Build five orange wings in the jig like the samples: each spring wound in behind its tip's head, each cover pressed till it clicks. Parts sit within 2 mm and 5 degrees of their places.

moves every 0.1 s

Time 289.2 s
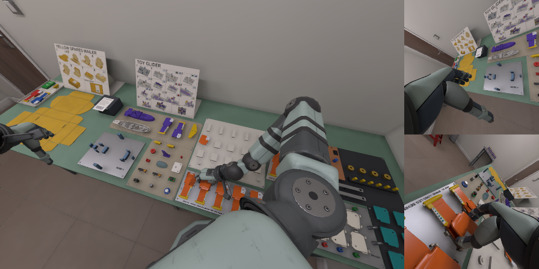C554 R503677307496600497404497529049t513507605i520569605m505569605r492534552e574582329 L393589304500600500552500415081t513510603i518411604m503411605r489410602e408514218 E469554

hold
hold
hold
R501500499
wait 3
R502503500500502500500
R503506501499503500500
R502506500
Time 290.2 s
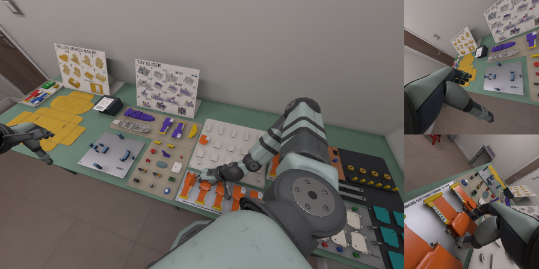C554 R504679307496600497405497531049t513507605i520569605m505569605r492534552e575583329 L393589304500600500552500415081t513510603i518411604m503411605r489410602e408514218 E469554

R500504499
R500502499
R500501499
hold
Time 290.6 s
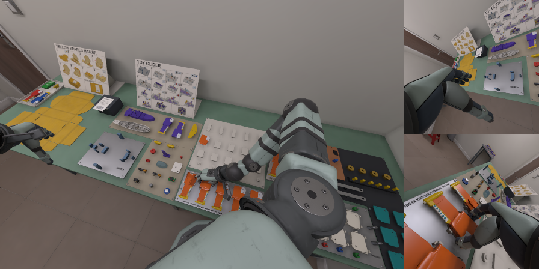C554 R504680307496600496405497532049t513507605i520569605m505569605r492534552e574584329 L393589304500600500552500415081t513510603i518411604m503411605r489410602e408514218 E469554

hold
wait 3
Rt501502500i500499500m500499500
Rt500501500i500500501m500499500
Rt500499500i500501500m500501500
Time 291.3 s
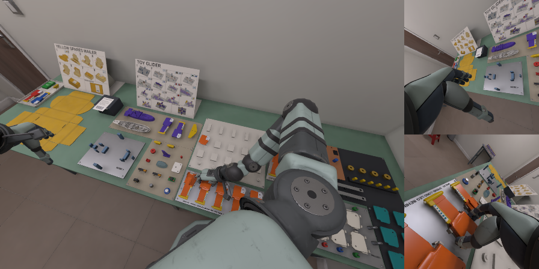C554 R504680307496600497405497532051t513506605i520569606m505570605r492534552e574584329 L393589304500600500552500415081t513510603i518411604m503411605r489410602e408514218 E469554

Ri500501500
Rt500499500i500501499m500502500
Rt500498500i500502500m500502500
Rt500495500i500505500m500505500
Rt500493500i500508500m500508500r500500502
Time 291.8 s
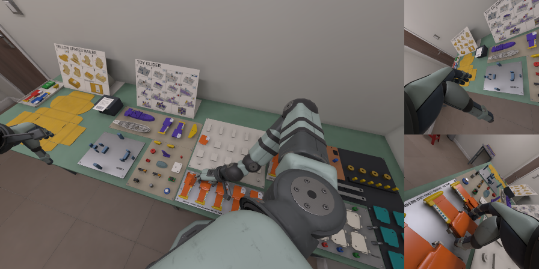C554 R504680307496600497405497532057t513503605i520573605m505573605r492534552e574584329 L393589304500600500552500415081t513510603i518411604m503411605r489410602e408514218 E469554

Rt500496500r500500503
hold
Rr500500502
hold
R500497499
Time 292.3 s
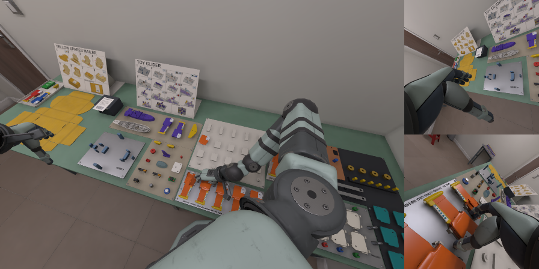C554 R504680307496600497405497532065t513500605i520578605m505579605r492534555e574584329 L393589304500600500552500415081t513510603i518411604m503411605r489410602e408514218 E469554

R500491499
R500487506500501500500
R500485516
R499488529
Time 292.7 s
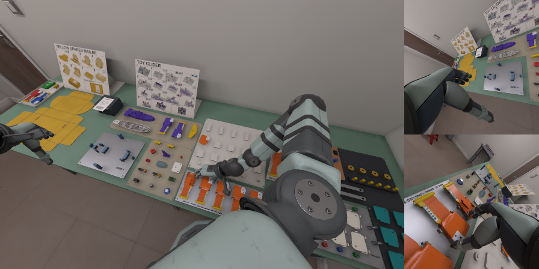C554 R504675312496600497405497532065t513500605i520578605m505579605r492534555e576579329 L393589304500600500552500415081t513510603i518411604m503411605r489410602e408514218 E469554

R498494541500501500500
R498498549
R498499553500501499500e494488504
R499499554500501499500
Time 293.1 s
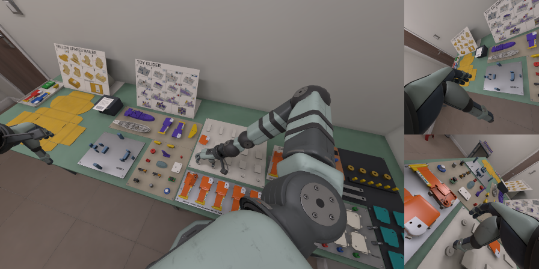C554 R503674333496600496406498534065t513500605i520578605m505579605r492534555e575573329 L393589304500600500552500415081t513510603i518411604m503411605r489410602e408514218 E469554

R499499553500502500500
R498498553
R498499552500501500500
R498501551500501499500
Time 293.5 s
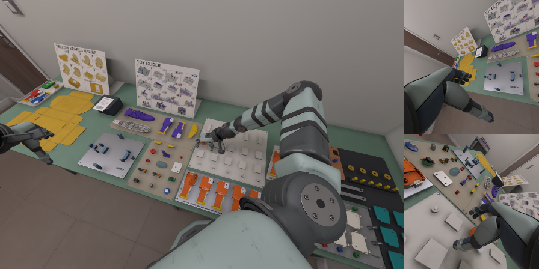C554 R503675355496600496407498535065t513500605i520578605m505579605r492534555e569571332 L393589304500600500552500415081t513510603i518411604m503411605r489410602e408514218 E469554

R499503548500502499500
R499506540
R500511527
R500511516
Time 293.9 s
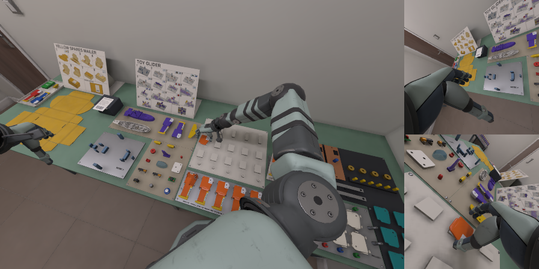C554 R502678370497600496407499537065t513500605i520578605m505579605r492534555e562575334 L393589304500600500552500415081t513510603i518411604m503411605r489410602e408513217 E469554

R500507508
R500503504
hold
hold
hold
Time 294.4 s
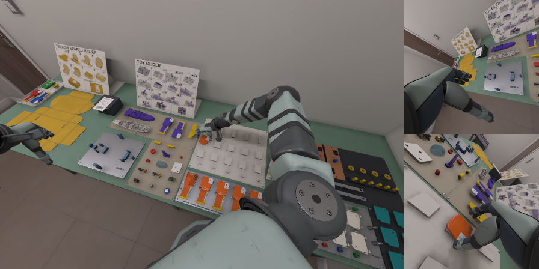C554 R502680372497600496407499537065t513500605i520578605m505579605r492534555e559577335 L393589304500600500552500415081t513510603i518411604m503411605r489410602e408514218 E469554

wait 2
R500505498502501500500t500503500i500496500m500496500
R500511498502502500500t500505500i500494500m500495500
R501512498m500495500
R500508499501501500500t500505500i500494500m500495500
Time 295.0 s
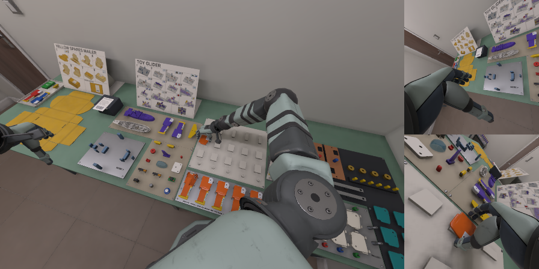C554 R502683372497600498408498538057t513504605i520573605m505574605r492534555e559580335 L393589304500600500552500415081t513510603i518411604m503411605r489410602e408514218 E469554

R500504499t500504500i500494500m500495500
Rt500504500m500495500
R500500499t500504500i500495500m500495500
Rt500499500i499500500m500495500
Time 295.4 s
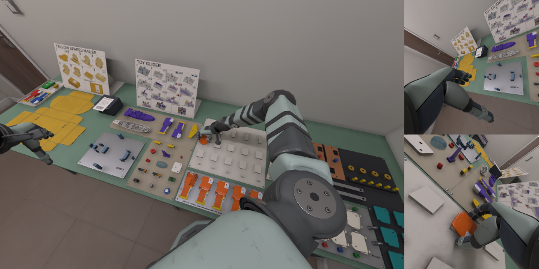C554 R502685372497600498408498539049t513507605i520569605m505569605r492534555e558581335 L393589304500600500552500415081t513510603i518411604m503411605r489410602e408514218 E469554

Rt500502500i500499500m500499500
Rt500504500r500500499
Rt500506500i500498500r500500498
hold
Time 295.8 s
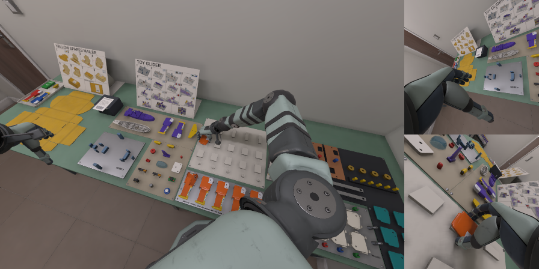C554 R502685372497600498408498539049t513507605i520568605m505569605r492534554e558581335 L393589304500600500552500415081t513510603i518411604m503411605r489410602e408514218 E469554

Rt500504500m500499500r500500498
hold
R500497499
R500494499
R500487499
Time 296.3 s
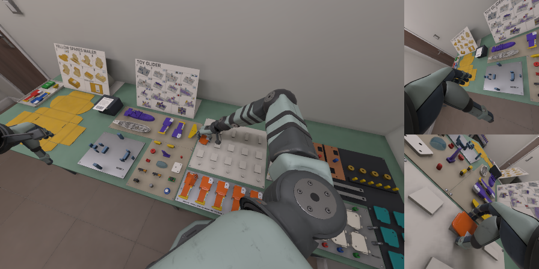C554 R502684372497600498408498539049t513507605i520568605m505569605r492534552e558580335 L393589304500600500552500415081t513510603i518411604m503411605r489410602e408514218 E469554

R500481497e509490499
R497477489500499500500e512486498
R494477479e512482498
R491484466500498500500
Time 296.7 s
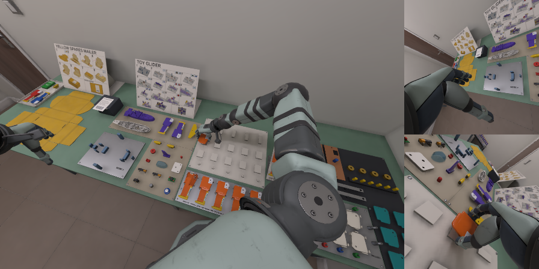C554 R501675366497600498407498538049t513507605i520568605m505569605r492534552e563574334 L393589304500600500552500415081t513510603i518411604m503411605r489410602e408513218 E469554

R488494455500498500500
R486499450500498500500
R485500449500497501500
R486500450
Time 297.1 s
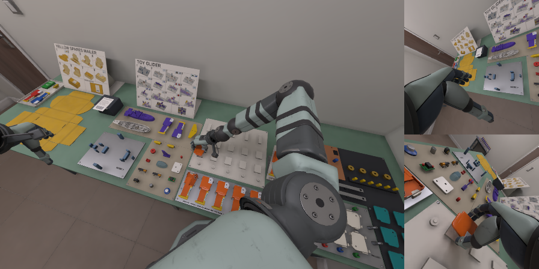C554 R495674346496600498406497534049t513507605i520568605m505569605r492534552e565571334 L393589304500600500552500415081t513510603i518411604m503411605r489410602e408514218 E469554

R486500450500498500500
R486499450500497500500
R486499450
R486501453500498500500e488512503
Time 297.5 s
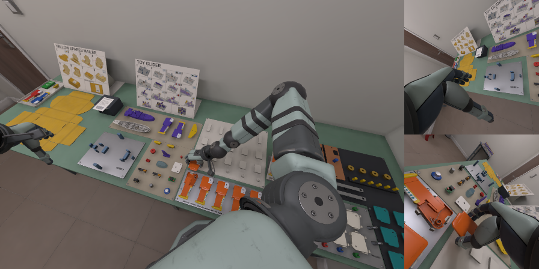C554 R489674326496600498405497532049t513507605i520568605m505569605r492534552e561573335 L393589304500600500552500415081t513510603i518411604m503411605r489410602e408514218 E469554

R488502457500498500500e486514503
R491505466
R494507476500499501500
R496506486
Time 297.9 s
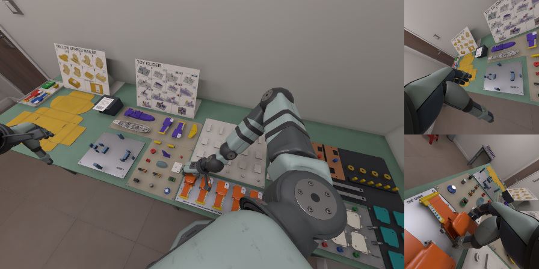C554 R486677313496600498405496530049t513507605i520568605m505569605r492534552e556579336 L393589304500600500552500415081t513510603i518411604m503411605r489410602e408514218 E469554

R498504492500499500500
R499501496
hold
hold
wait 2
